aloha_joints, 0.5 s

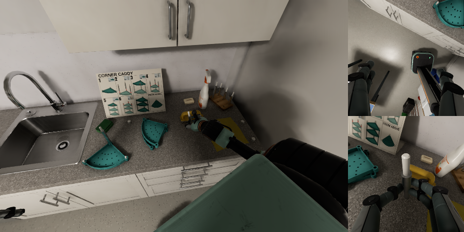R joints -20 38 120 4 -50 112, 499 -394 133, 77 -17 -62, -1 -97 25, 9, tips 0 -13 144, 12 15 146, -12 12 146. L joints -15 129 129 -67 54 -53, 380 351 305, 0 0 -100, 0 -100 0, 126, tips 0 75 145, 12 -74 147, -12 -74 147. Torso joints 889. Base. Head -32 48. Camera 119 -41 739, 57 -35 -74, -53 -85 0
[-0.263, 2.252, 2.248, -1.177, 0.948, -0.928, 1.00, 0.000, 0.075, 0.145, 0.012, -0.074, 0.147, -0.012, -0.074, 0.147, -0.354, 0.666, 2.091, 0.077, -0.877, 1.963, 0.07, 0.000, -0.013, 0.144, 0.012, 0.015, 0.146, -0.012, 0.012, 0.146, 0.889, 0.000, 0.000, 0.000, -0.558, 0.837]

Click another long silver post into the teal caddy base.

[-0.263, 2.250, 2.248, -1.178, 0.949, -0.928, 1.00, 0.000, 0.075, 0.145, 0.012, -0.074, 0.147, -0.012, -0.074, 0.147, -0.211, 0.492, 2.058, 0.473, -0.916, 1.352, 0.00, 0.000, 0.012, 0.131, 0.012, -0.007, 0.136, -0.012, -0.008, 0.137, 0.889, 0.000, 0.000, 0.000, -0.556, 0.837]
